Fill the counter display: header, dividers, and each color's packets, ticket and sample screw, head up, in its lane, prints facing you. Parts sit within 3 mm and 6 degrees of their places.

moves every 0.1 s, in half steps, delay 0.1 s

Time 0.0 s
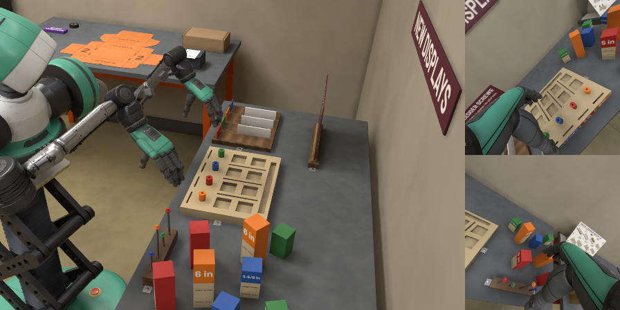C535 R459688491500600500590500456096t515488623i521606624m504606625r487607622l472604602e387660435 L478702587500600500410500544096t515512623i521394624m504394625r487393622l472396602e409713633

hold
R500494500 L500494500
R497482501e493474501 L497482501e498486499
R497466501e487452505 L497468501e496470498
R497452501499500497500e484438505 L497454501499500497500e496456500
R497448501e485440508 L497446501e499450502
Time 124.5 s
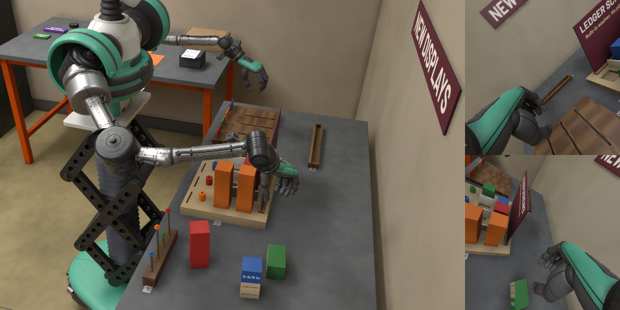C535 R533704487498600500576501565048t515515624i521579625m504578626r487575622l471581610e435662473 L530714674522597489412525540028t515475624i521432625m504432625r488431622l472429610e416677704

R474534427521552512500r500514500
R476536428521552512500
R475540429524552510500
R473546429523554507500e460504487
R473558433522552504500e459506489
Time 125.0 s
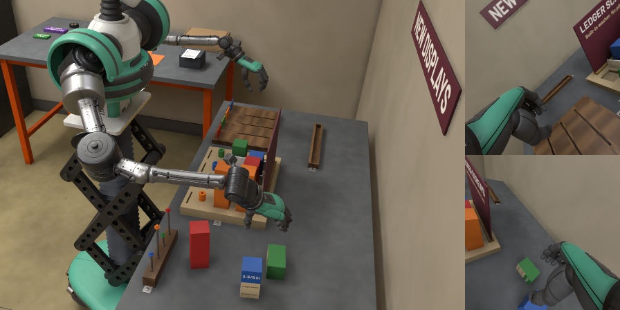C535 R526713470494597522596500527069t515505624i521588626m504588625r487589622l473590609e427664470 L530714674522597489412525540028t515475624i521432625m504432625r488431622l472429610e416677704

R476568441523550503500
R481570462518538500500
R491558482510524498500
R498538495504512500500
R500516500
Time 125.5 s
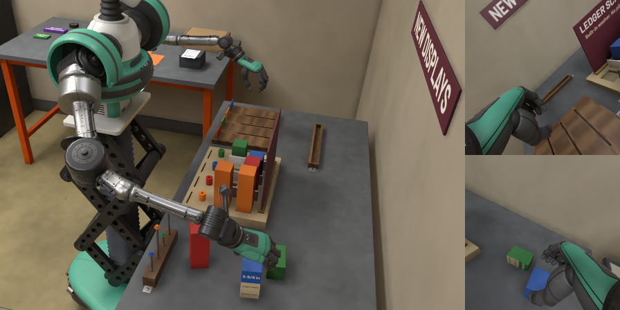C535 R522729460503592538600500493069t515505624i521589626m504588625r487589622l473590609e419668470 L530713674522597489412525540028t515475624i521432625m504432625r488431622l472429610e416677704

hold
hold
hold
R500498500e500508504
Re501522512
Re503532517
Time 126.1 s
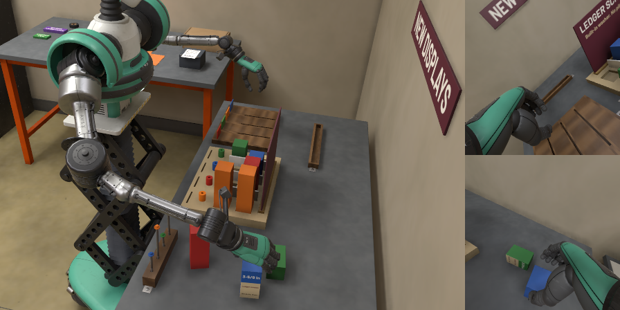C535 R522730460503592538600500492069t515505624i521589626m504588625r487589622l473590609e420670471 L530714674522597489412525541028t515475624i521432625m504432625r488431622l472429610e416677704

Re503536521
Re505536522
Re507534526
R500500500e511534528
Re514532531
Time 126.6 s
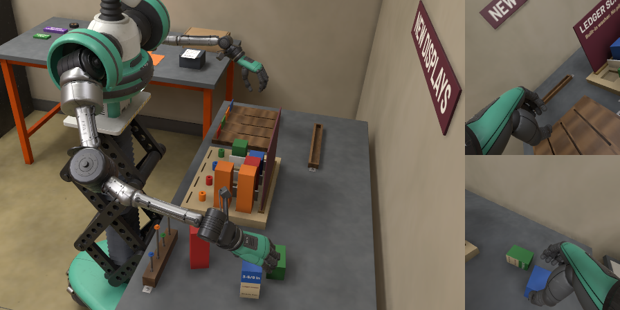C535 R522730460503592538600500492069t515505624i521589626m504588625r487589622l473590609e420679476 L530714674522597489412525540028t515475624i521432625m504432625r488431622l472429610e416677704

R500500500e515532532
Re518528531
hold
hold
hold
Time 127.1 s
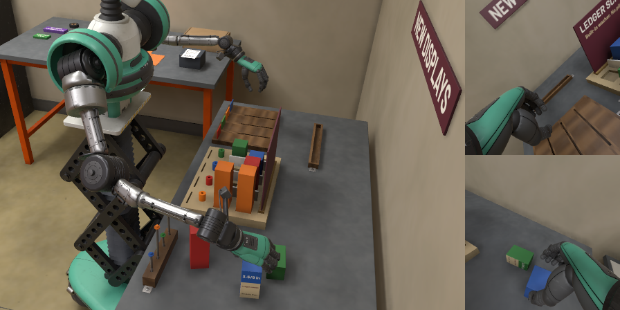C535 R522730460503592538600500492069t515505624i521589626m504588625r487589622l473590609e424686483 L530714674522597489412525540028t515475624i521432625m504432625r488431622l472429610e416677704

R498512499t500502500m500499500r500499500l499500500
R496524500498498499500t500505500i500497500m500495500r500495500l500496500
R497532501t500506500l500497500
R500532500t500505500i500497500m500495500r500495500l500499499
R500530500t500504500i500496500m500495500r500495500l499502499
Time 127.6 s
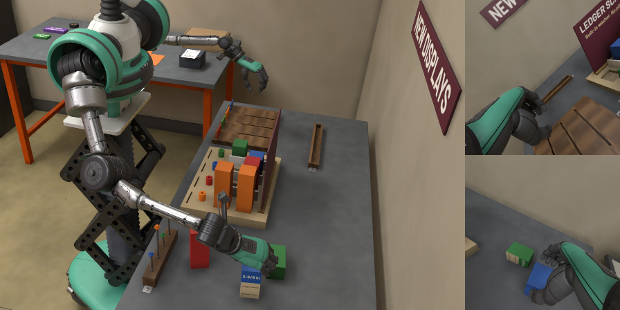C535 R521735459503593537600500493062t515508624i521586626m504585625r487585622l473584611e424687484 L530714674522597489412525540028t515475624i521432625m504432625r488431622l472429610e416677704

R500530500t500504500m500495500r500495500l499503498
R500528500t500504500i500496500m500495500r500495500l499506498
R500522500t500504500i500496500m500495500r500495500l499508498
Rt500499500i500496500m500500499r500495500
R497504501500500500500i500495500r500500499
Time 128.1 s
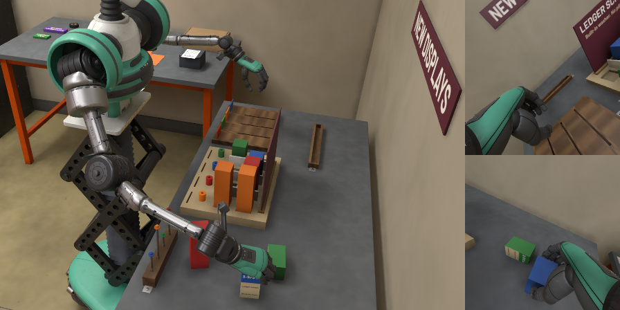C535 R521742459503593537600500493052t515513624i521581626m504579626r487579622l473585610e426687486 L530714674522597489412525540028t515475624i521432625m504432625r488431622l472429610e416677704

Ri500495500m500501500r500501500
Rt500501500i500499500r500499500
Rt500509499i500496499m500498500r500499500
Rt501518498i499492498m500496499r500498500
Rt501523496i499488498m500494499r500497499l500499500
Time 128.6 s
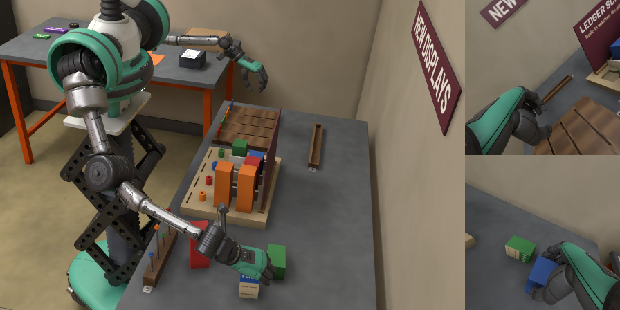C535 R521743460503593538600500493051t515512624i521578626m504579625r487578622l472590609e426687486 L530714674522597489412525540028t515475624i521432625m504432625r488431622l472429610e416677704

R501500498
Rt501522496i500487498m500494499r500496500
Ri500486498l500498500
Rt501521496
hold
R500492500i500487498r501496499l500498500
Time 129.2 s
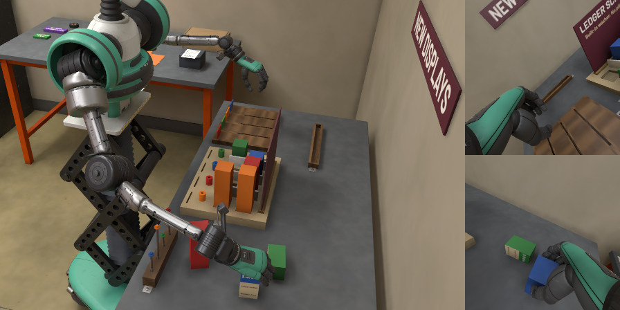C535 R521743459503593537600500493047t516515624i521577625m504577625r487577622l472587609e426687486 L530714674522597489412525540028t515475624i521432625m504432625r488431622l472429610e416677704

R498474499
R492448498
R479424497t500522496l500498500
R465410494496500498500
R455406491491500496500
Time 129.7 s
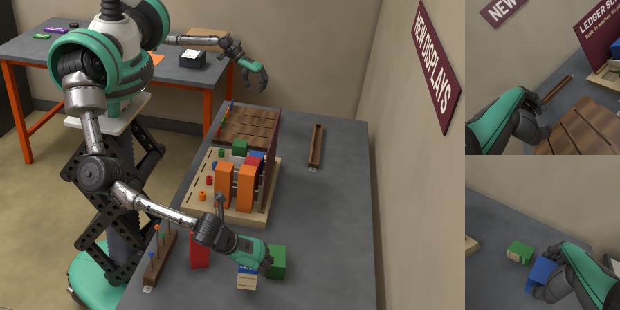C535 R518731459503593537600499493047t516515624i521577625m504577625r488577622l472584609e422687484 L530714674522597489412525541028t515475624i521432625m504432625r488431622l472429610e416677704

R445408493485500490500
R437412496478498487500l500498500
R428418500474498485500e409500495
R422426504472498484500e406506509
R416436508472500484500e406510523
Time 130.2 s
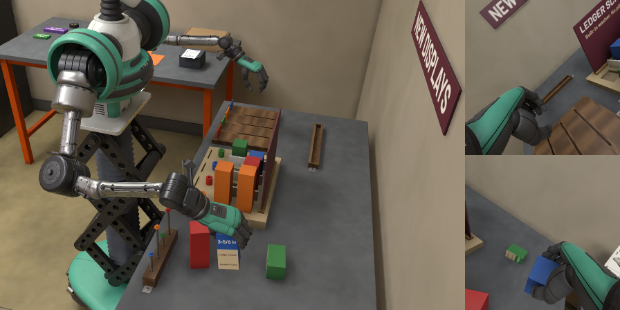C535 R502708457514597519599487494047t515515624i521577625m504577625r488577622l472582609e400686479 L530714674522597489412525541028t515475624i521432625m504432625r488431622l472429610e416677704

R414444511474500485500l500498500e412514534
R421456510477498488500
R438468507484498492500
R462480504493500496500
R484492501498500499500l500498500
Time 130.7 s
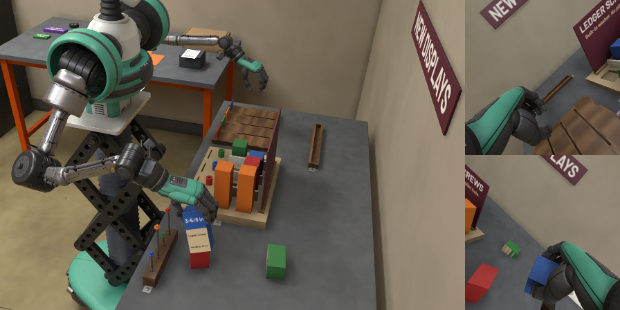C535 R484696459525597499597475499047t515515624i521577625m504577625r488577622l472580609e379690487 L529714674522597489412525540028t515475624i521432625m504432625r488431622l472429610e416677704

hold
hold
hold
Rl500498500 B498502500
B493506500
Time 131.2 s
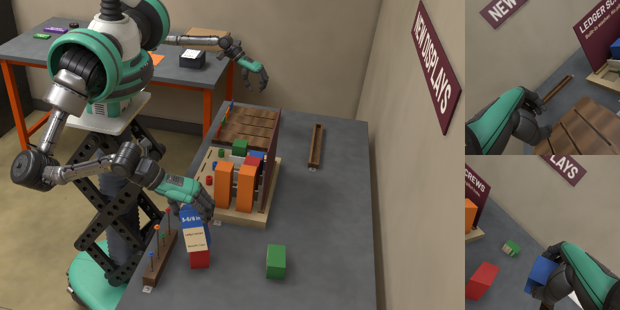C535 R483696459525597499597475499047t515515624i521577625m504577625r488577622l472578609e378690489 L530714674522597489412525541028t515475624i521432625m504432625r488431622l472429610e416677704

R499496502 B487512500
B480519500
R494492508498500499500l500498500 B474525500
B470529500
B468531500
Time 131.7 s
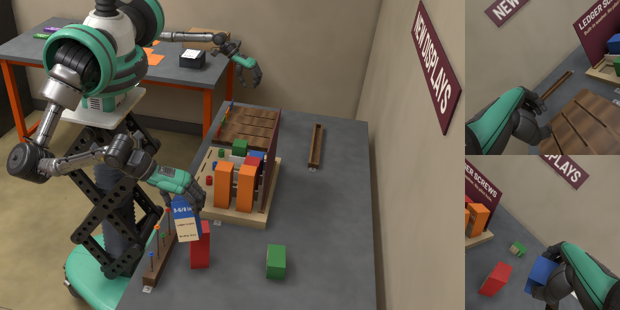C535 R475696470524597499597476499047t515515624i521577625m504577625r488577622l472576609e372690498 L522714685522597490412525541028t515475624i521432625m504432625r488431622l472429610e410677713

B467531500
R501500498t500522496r500497499l500498500 B467530500
B470528500
B474525500
B479520500
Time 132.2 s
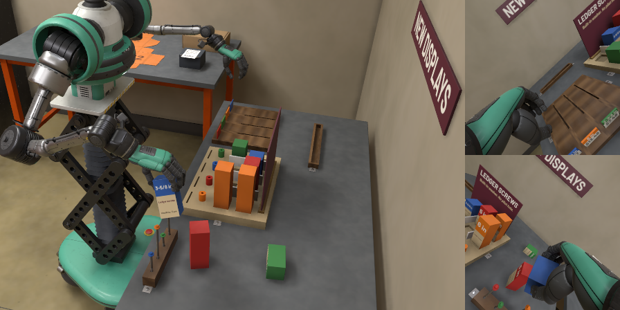C535 R462696490525597499597475499047t515515624i521577625m504577625r488577621l472573609e358690517 L509713704523597489412525540028t515475624i521432625m504432625r488431622l472429610e396677732

B485514500
B493507500
hold
hold
hold
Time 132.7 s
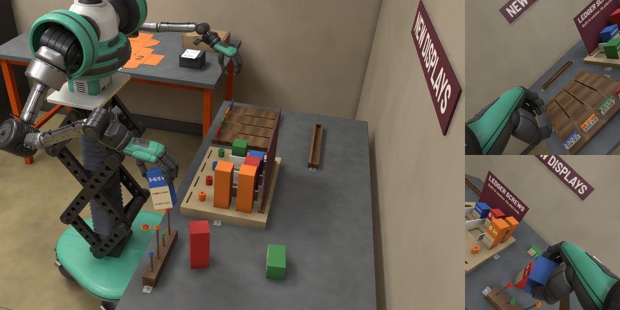C535 R458696496525597499597475499047t515515624i521577625m504577625r488577621l472573609e353690525 L505714711522597489412525540028t515475624i521432625m504432625r488431622l472429610e391677740

hold
hold
R505498529502508501500
R517506555504516502500
R529512581506524501500
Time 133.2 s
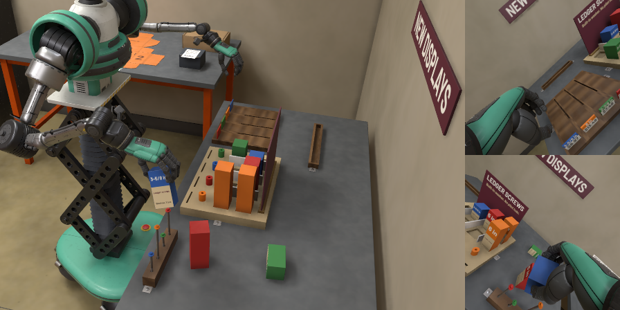C535 R459696499524597499597476495047t515515624i521577625m504577625r488577621l472573609e353690525 L505713710522597489412525540028t515475624i521432625m504432625r488431622l472429610e391677740

R534512599509530500500
R534510608511536501500
R533508610513540500500e541538534
R536508607513542497500e557544542
R540506604513544497500e572544549
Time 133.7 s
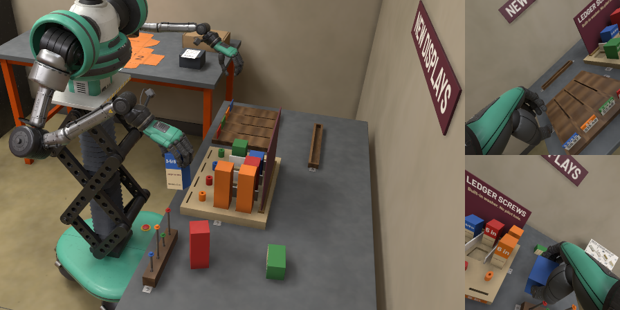C535 R468700526524597501590478463047t515515624i521577625m504577625r488577621l472573609e358697532 L505714710522597489412525540028t515475624i521432625m504432625r488431622l472429610e391677740

R542502604513546497500
R547498604513548495500
R552496602514548494500
R556490599512548493500e606516579
R560484595512548493500e612498562
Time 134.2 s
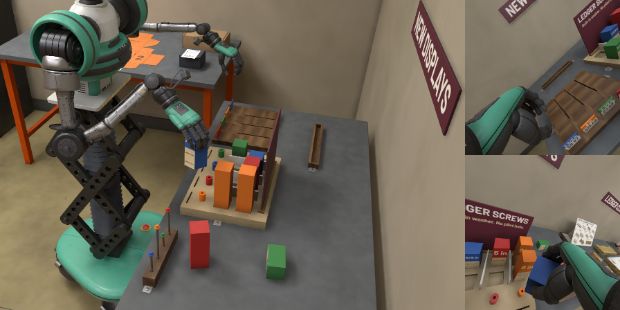C535 R481700554529596502565482426047t515515624i521577625m504577625r488577621l472573609e381708549 L505714710522597489412525541028t515475624i521432625m504432625r488431622l472429610e391677740

R565478590512548490500e613486565
R569480586510546489500e605478581
R571486586510546489500e598466577
R568512583508544488500e584460551
R563542571508542488500e568460529
